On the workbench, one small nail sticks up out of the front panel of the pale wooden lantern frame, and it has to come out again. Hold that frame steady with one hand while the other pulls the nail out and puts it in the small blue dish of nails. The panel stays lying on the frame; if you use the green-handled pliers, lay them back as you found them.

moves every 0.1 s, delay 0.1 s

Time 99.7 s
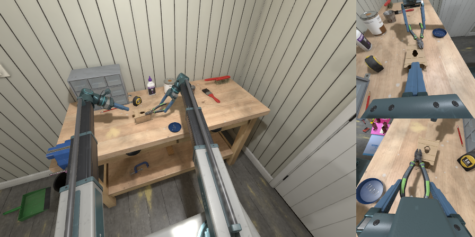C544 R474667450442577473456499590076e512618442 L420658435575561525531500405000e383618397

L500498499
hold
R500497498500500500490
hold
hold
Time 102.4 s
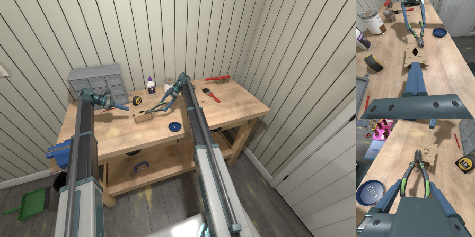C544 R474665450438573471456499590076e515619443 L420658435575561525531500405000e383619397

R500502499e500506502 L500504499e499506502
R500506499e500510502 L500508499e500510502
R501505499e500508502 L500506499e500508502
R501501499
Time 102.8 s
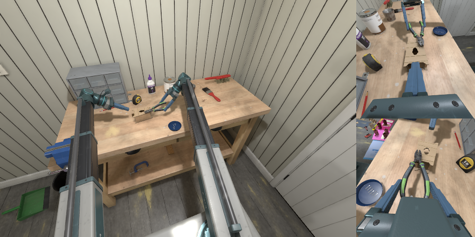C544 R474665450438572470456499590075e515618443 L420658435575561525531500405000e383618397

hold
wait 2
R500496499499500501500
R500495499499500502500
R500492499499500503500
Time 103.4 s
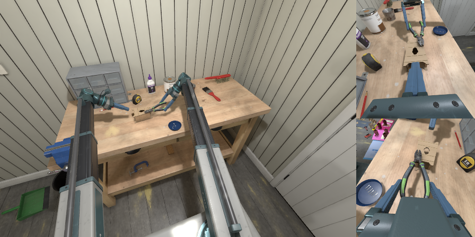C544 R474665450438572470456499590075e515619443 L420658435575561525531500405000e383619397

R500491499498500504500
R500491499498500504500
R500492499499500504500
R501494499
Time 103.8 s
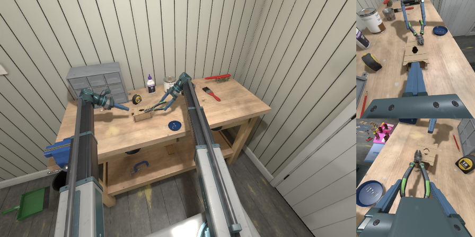C544 R474663450435570469456500590076e516619444 L420658435575561525531500405000e383619397

hold
hold
R500496499
hold
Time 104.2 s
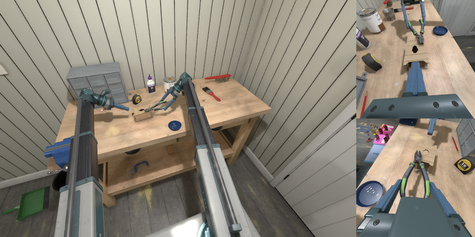C544 R474662450434569469456499590076e517619444 L420658435575561525531500405000e383619397

hold
R500497499 L500499499
R500502499e500506503 L500504499e500506502
R500506499e500510503 L500507499e500510502
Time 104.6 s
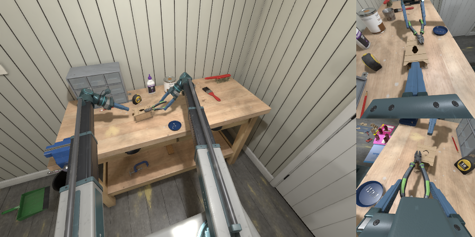C544 R474662450434568469456499590075e517619444 L420658435575561525531500405000e383619397

R500506499e499508502 L500506499e500508502
hold
hold
hold
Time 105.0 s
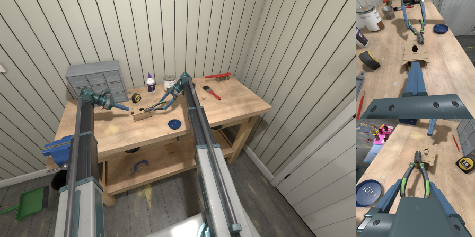C544 R474662450434568469456499590075e517619444 L420657435575561525531500405000e383619397

hold
R500496499
R500495499499500501500
R500493499499500502500
R501492499499500503500
R501491499498500504500
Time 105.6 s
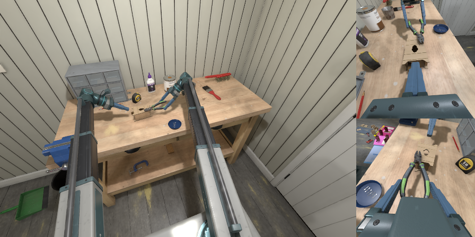C544 R474661450433567468456499590075e517619444 L420657435575561525531500405000e383619397

R500491499
R500492499499500503500
R500493499499500503500
hold
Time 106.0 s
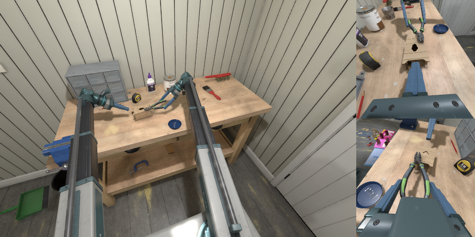C544 R474660450431564467457499590075e519619445 L420657435575561525531500405000e383619397

hold
hold
R500498499 L500499499
R500502499e500506502 L500504499e500506502
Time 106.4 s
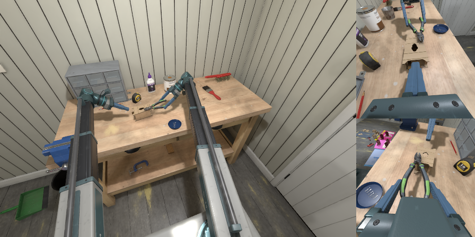C544 R474659450430564467457499590075e519619445 L420657435575561525531500405000e383619397

R500506499e500509502 L500507499e500509502
R500505499e499507501 L501506499e500507502
Re499503501 Le500503502
hold
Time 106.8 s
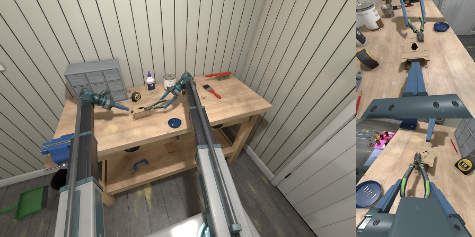C544 R474659450430563467456499590075e519619445 L420657435575561525531500405000e383619397

hold
R500496499
R500495499500499501500
R500493499499499502500
R501491499498500503500
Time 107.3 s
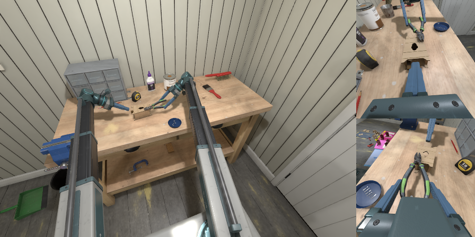C544 R474659450430563466456499590075e519619446 L420657435575561525531500405000e383619397

R501491499499501503500
R500492499499500503500 L500497499
hold
R500494499
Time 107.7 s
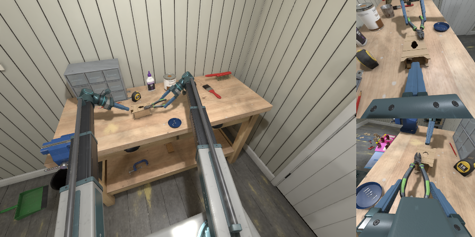C544 R474657450428560465456499590075e520619446 L420657435575561525531500405000e383619397

hold
hold
R501496499500500501500
hold
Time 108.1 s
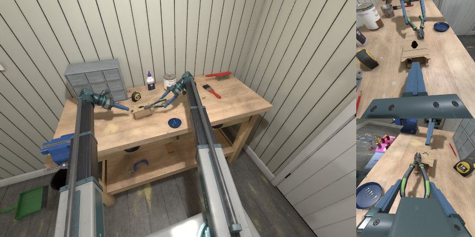C544 R474657450428560465456499590075e520619446 L420657435575561525531500405000e383619397

R500497499 L500499499
R500501499e500505501 L500503499e500505502
R500505499e500509501 L500507499e500509502
R500505499e500508501 L500506499e500508502
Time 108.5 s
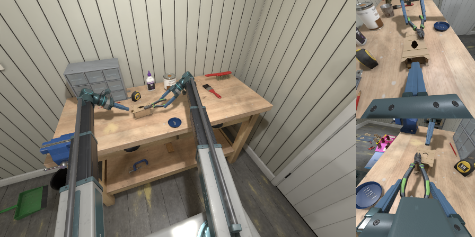C544 R474657450428560465456499590075e520618446 L420657435575561525531500405000e383618397

R500501499
hold
hold
R500495499
R500494499499500502500
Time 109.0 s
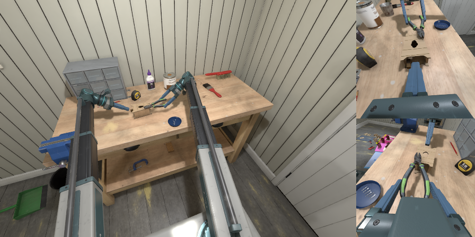C544 R474657450428560465456499590075e520619446 L420657435575561525531500405000e383619397

R500492499499500503500
R500491499499500503500
R500491499499500503500
R501492499499500503500
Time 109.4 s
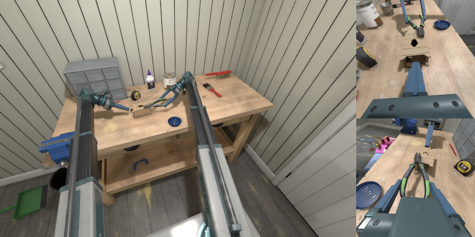C544 R474656450426558465456499590075e521619447 L420657435575561525531500405000e383619397

hold
hold
hold
R500497499 L500499499
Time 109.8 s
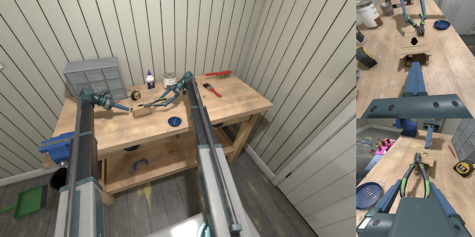C544 R474655450426556464456499590075e522619447 L420657435575561525531500405000e383619397

R500502499e500505501 L500504499e500505502
R500505499e500509501 L500507499e500509502
R500504499e499508501 L500506499e500508502
Re500503501 Le500503502
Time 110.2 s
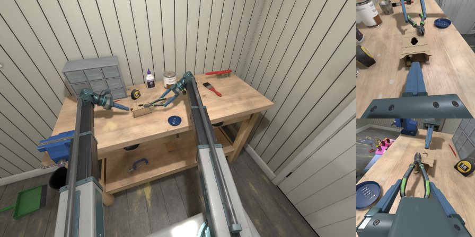C544 R474654450425556464456499590075e522618447 L420658435575561525531500405000e383618397

hold
hold
R500495499499500501500
R500493499499500502500
R500492499499500503500
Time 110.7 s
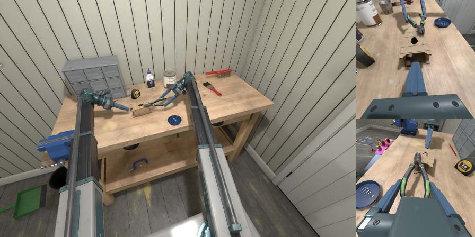C544 R474654450425556464456499590075e522619447 L420658435575561525531500405000e383619397

R501491499499500503500
R501491499498500503500
R500492499
R500494499499500502500
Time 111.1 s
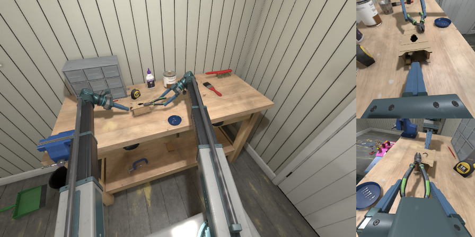C544 R474653450424553463456499590075e523619448 L420658435575561525531500405000e383619397

R500495499
hold
hold
R500497499500500501500
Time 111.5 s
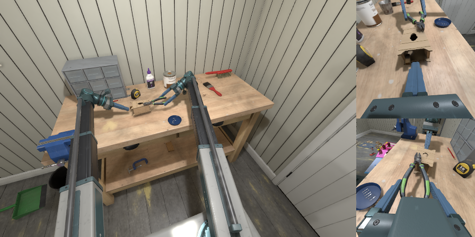C544 R474652450423552463456500590075e523619448 L420658435575561525531500405000e383619397

R500498499
R500498499501500500500
R500499499
R500500499501500499500
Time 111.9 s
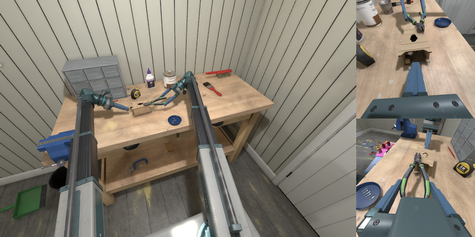C544 R474653450424554463456499590075e523619448 L420658435575561525531500405000e383619397

R500499499
R500498499500500500500
R500498499500500500500
hold
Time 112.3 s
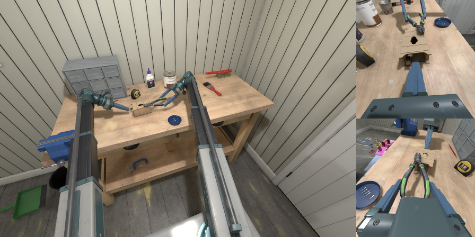C544 R474654450425555464456499590075e522619447 L420657435575561525531500405000e383619397

hold
hold
L503500499499500501500
L506502499499500503500
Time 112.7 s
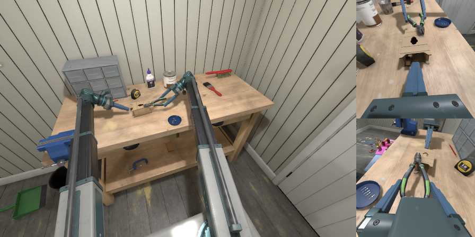C544 R474654450425556464456499590075e522619447 L420658435575561525531500405000e383619397

L509504500499499504500
L510505500499499505500
L511505500498499505500
L511505501498499505500
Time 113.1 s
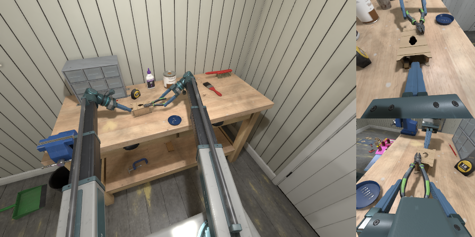C544 R474654450425556464456499590075e522619447 L424660436571566524532500405000e387619397

L512504501499500504500
L513503501499500504500
L512503502499500504500
L511503502499500504500
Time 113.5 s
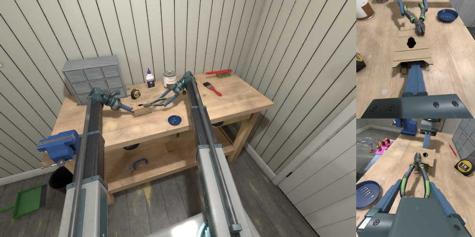C544 R474654450425556464456499590075e522619447 L429663436567570523533500406000e394619398

L508502501499500503500
L504502500499500503500
L501500500499500502500
hold
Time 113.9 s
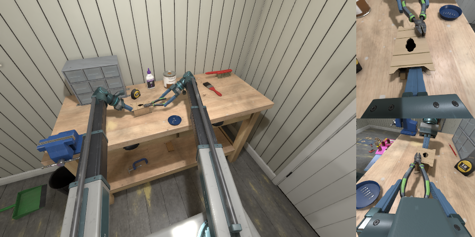C544 R474654450425556464456499590075e522619447 L432665437564573522533500406000e399619399

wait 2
L500499498500500501500
L500500499499500502500
hold
L500499499500500501500
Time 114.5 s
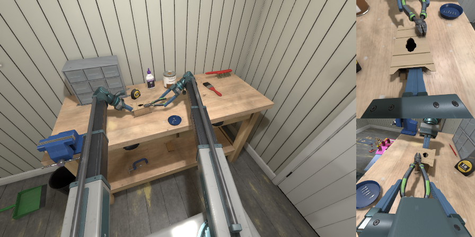C544 R474654450426556464456499590075e522619447 L432666437563574522533500406000e400619400

hold
hold
L500499499499500501500
L500500499499500502500
hold
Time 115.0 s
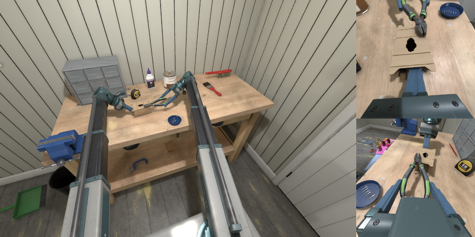C544 R474654450426556464456499590075e521619448 L432666438563575522533500406000e400619400

R499496499 L500500499
hold
hold
L500501499
L500501499499500502500
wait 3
R499498499
R499499500500501500500
hold
hold
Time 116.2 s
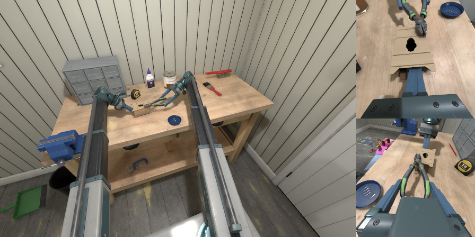C544 R474654451426556464456499590075e522619448 L431666438562575522533500406000e400619401

hold
R500500500500500499500
R500501500
R500502500501501499500
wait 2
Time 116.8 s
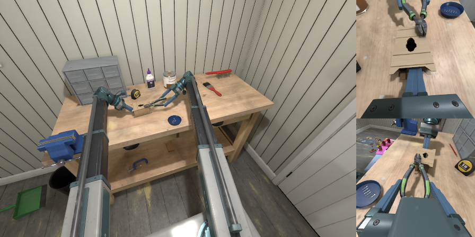C544 R474654451426556464456499590075e522619448 L432666438562575522533500406000e400619401

hold
R500502500501500498500
R500503500
hold
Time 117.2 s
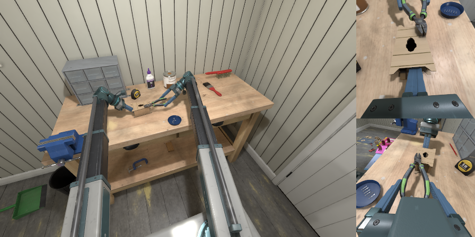C544 R474655451426557464456499590075e521619448 L432666438562575522533500406000e400619401

hold
hold
R500503499501501498500
hold
R499503500
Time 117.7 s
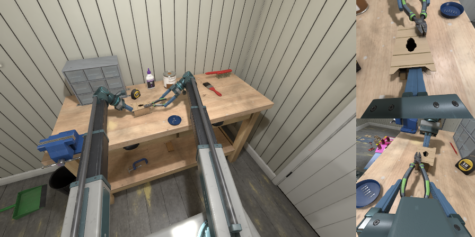C544 R474655451427558465456499590075e521619448 L432666438562575522533500406000e400619401

hold
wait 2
R500502499501500499500
R500503499501500498500
hold
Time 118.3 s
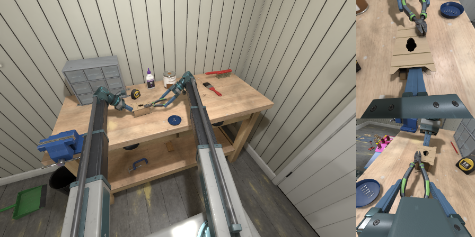C544 R474656451427559465456499590075e521619448 L431666438562575522533500406000e400619401

hold
hold
R499502500501500498500
R499503500
hold
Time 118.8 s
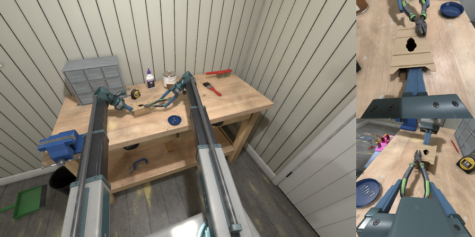C544 R474656451428560465456499590075e520619448 L431666438562575522533500406000e400619401

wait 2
R499503499501501498500
R499504499
R499504500502500498500
hold
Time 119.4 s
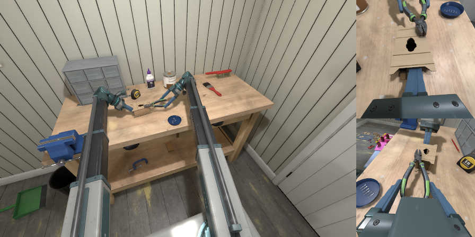C543 R474657451428561466456499590075e520619447 L431666438562575522533500406000e400619401

R499503500501500498500
hold
hold
L500502499499500502500
L500503499499500503500
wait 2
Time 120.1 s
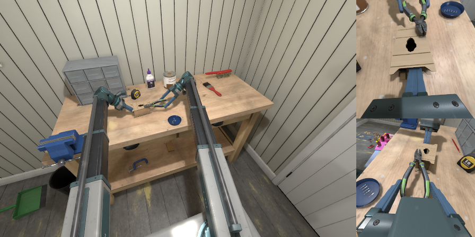C543 R474657451429561465456500590075e520619448 L431666438562576522533500406000e400619401

hold
R499504500
R499504500502500498500
hold
R499504500
hold
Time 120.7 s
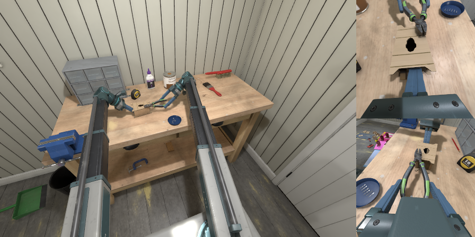C543 R474657451429562466456499590075e520619447 L431666438561576522533500406000e400619401

hold
hold
R498502500500500499500
hold
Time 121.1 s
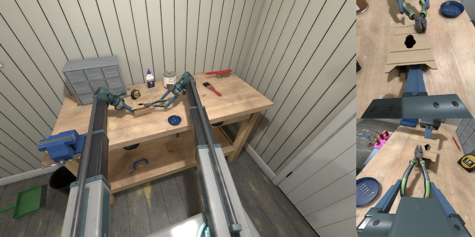C543 R474658451430563467456499590075e519619447 L431666438562576522533500406000e400619401

R499500500
hold
R499501500
R499502500501500499500
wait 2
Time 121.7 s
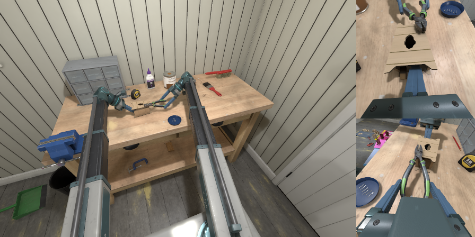C543 R474658451430563467456499590075e519619447 L431666438562576522533500406000e400619401

hold
R499502500500500499500
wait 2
R500502500
hold
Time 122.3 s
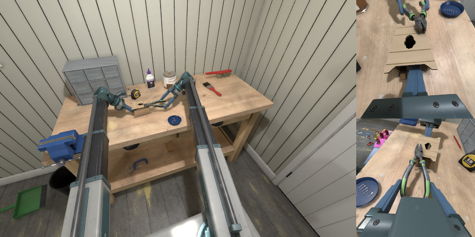C543 R474659451431564467456499590075e518619447 L431666438562576522533500406000e400619401

hold
R500502500501500499500
R499503500
hold
R499502500500500499500
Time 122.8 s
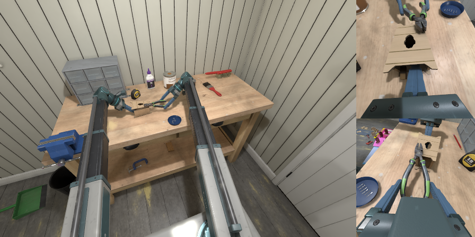C543 R474659451431565468456499590075e518619446 L431666438562576522533500406000e400619401

hold
hold
R500501500 L501501500499501501500
L499498500500501499500
L494496498501500498500
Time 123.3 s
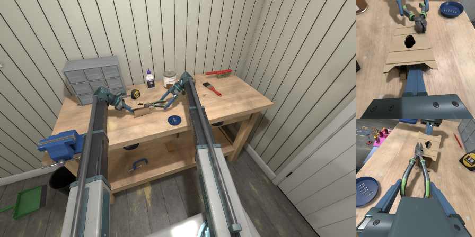C544 R474660450431565467456499590075e518619446 L431666438562575521532500405000e400619401

L488493496501499497500
L485491494501500496500
L483490495502500496500
L483490498502500496500
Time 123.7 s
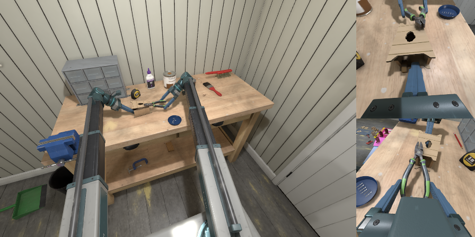C544 R474660450431565467456499590075e518619445 L427664436566572522533499406000e395619399

L483491500501500496500
L484491503501500496500
L484492504502500497500
L487493503501500498500
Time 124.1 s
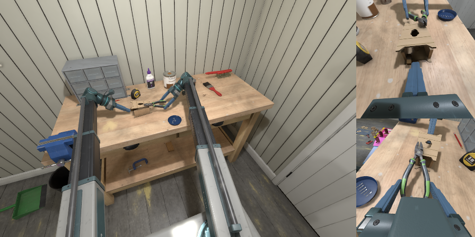C544 R474660450431565467456499590075e518619445 L420661437570567524533500406000e386619398

L491494502501500498500
hold
L499497500500500500500
hold
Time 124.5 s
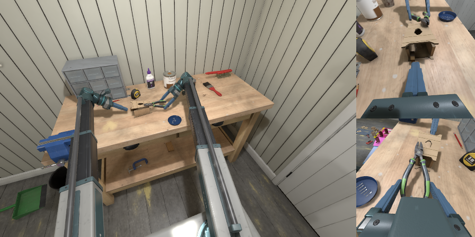C544 R474660450431565467456499590075e518619445 L416660438571565525533500406000e381619399

hold
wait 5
R500496500 L500495499
R500489500e498491502 L500488499e500491501
R500480499e499483501 L500480499e500483501
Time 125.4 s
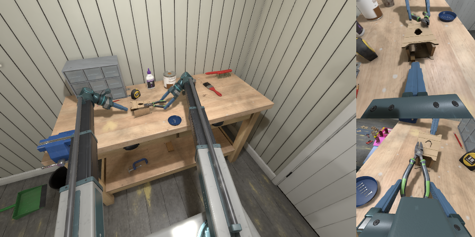C544 R474660450432565468456499590075e518619445 L416660438571566525533500406000e381619399

R500473498e500478501 L501474499e499478501
R500472498e500477502 L501473499e499477501
R500477499500500500500e499479502 L500476499e500479501
R500485499e499487502 L500485499e499487501
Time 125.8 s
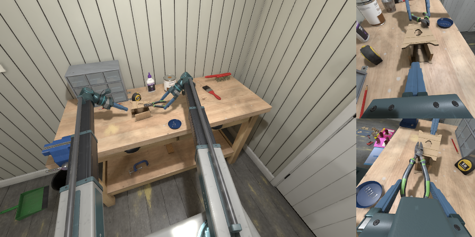C544 R474660450432566468456499590075e518620445 L417660438571565525533500406000e382620399

hold
hold
hold
hold
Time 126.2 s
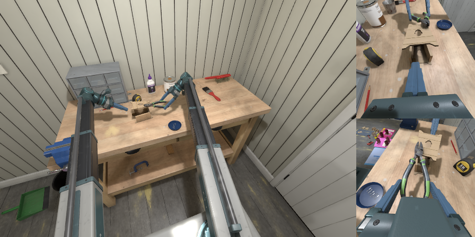C544 R474661450432566468456499590075e518619445 L417660438571566525533500406000e382619399

R501498500500500500500
R501500500501499499500 L500497499
R500502500502499498500
R499503500502500497500
R500503500502500497500
